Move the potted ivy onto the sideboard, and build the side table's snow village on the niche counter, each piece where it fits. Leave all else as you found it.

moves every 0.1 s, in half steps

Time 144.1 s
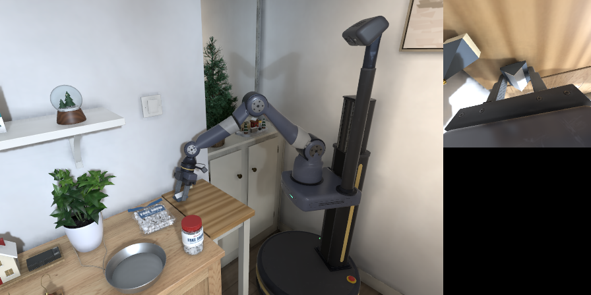C522 R445658502473593475568500426047e532557529

R503466501
R503448501
R503436501
R503432501
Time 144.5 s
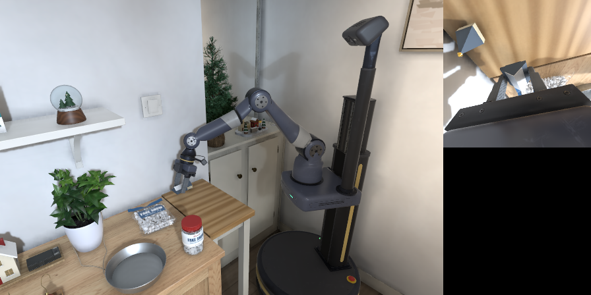C522 R446647502472593475567500426047e535552530

R503438501
R501450502
R503466501
R503482501
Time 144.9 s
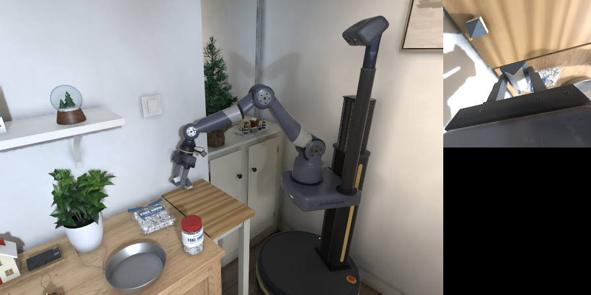C522 R446637502472593475568500426047e539549530

hold
hold
R511474507
R524450515
R545436526502500499500
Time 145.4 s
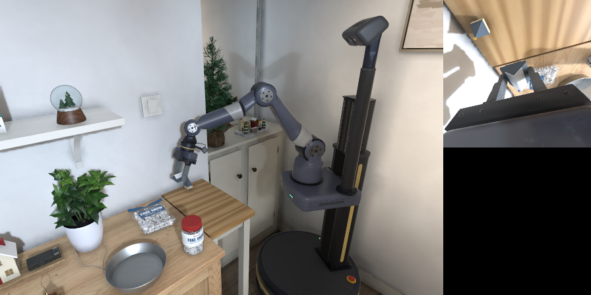C522 R448632503472593475567500426047e542545532

R566436536501500497500
R580440540501500496500
R587446542501500496500
R593456541501500496500
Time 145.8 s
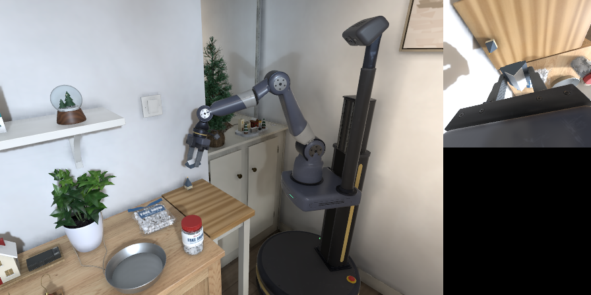C522 R463619511474593475567499426047e558534536

R599462539500500494500
R598470538502500493500
R599474541
R599480546501500496500
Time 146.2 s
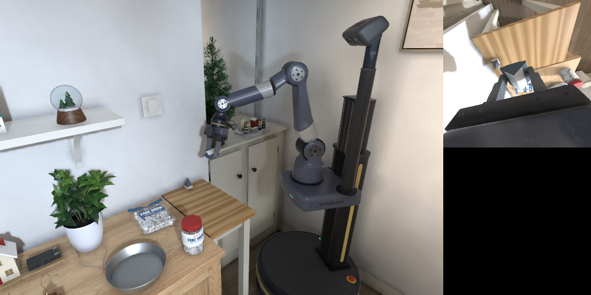C522 R485612519477594476567497426047e577526540

R595484553501502496500
R590486562502504495500
R588486569502504495500
R582488575501504496500
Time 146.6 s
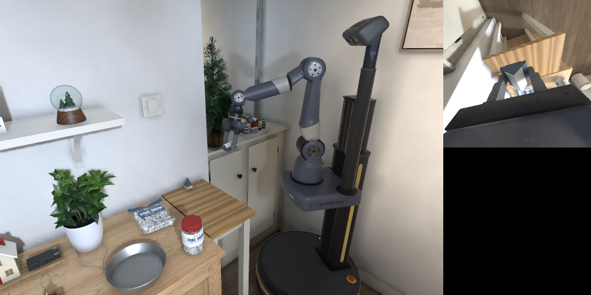C522 R504609532479595477565496424047e596522543

R575490580501506497500
R568488584503508497500
R565486587503510497500
R560482591502510499500
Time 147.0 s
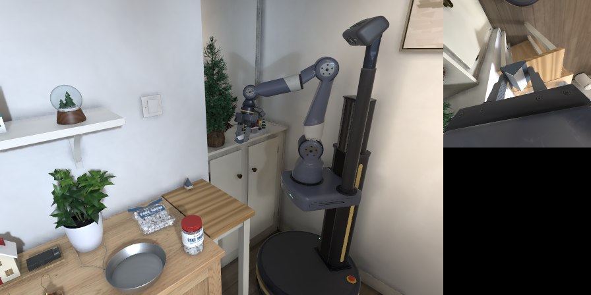C522 R520606550479595478561495421047e609523540

R557480595502510499500
R554478593502512499500
R552476592503512501500
R550472595503510501500
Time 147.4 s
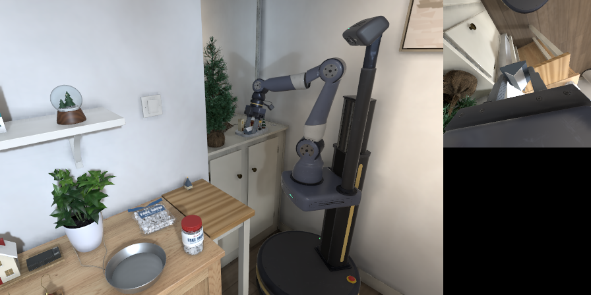C522 R530602567476595480555496416047e614523534

R547470596502508499500
R541468598502506499500
R533468599503506501500
R526468603
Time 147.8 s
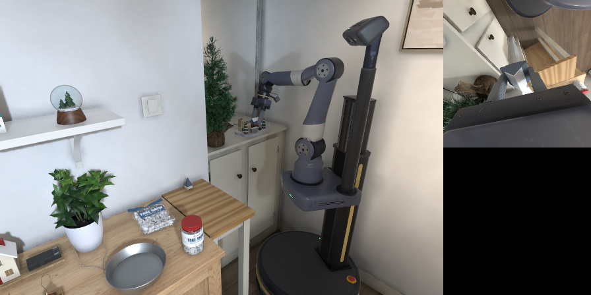C522 R541594590473595483549498413047e608523535

R516472605501500502500
R506478608501498502500
R500484608501496502500
R492492611501494502500
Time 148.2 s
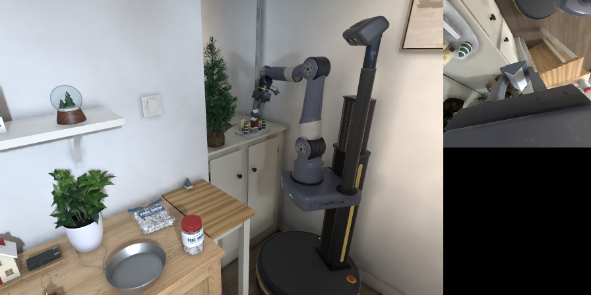C522 R543589613472594482550498414047e598523549

R485502607501492502500
R478512605501492502500
R473520603501492502500
R473528598499492503500
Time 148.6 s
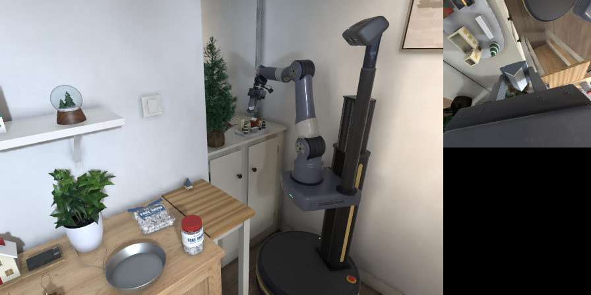C522 R539591636472594480556499417047e589527570

R477536597499492503500
R481546596501492502500
R483552591501490502500
R486558581501492504500
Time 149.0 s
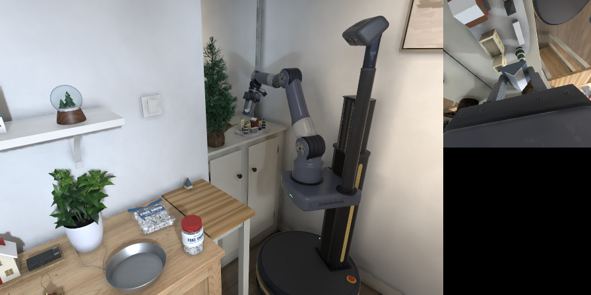C522 R535600654472593477560498420047e582539591

R492560567501494504500
R496550544501496502500
R499538526500496500500
R500520511
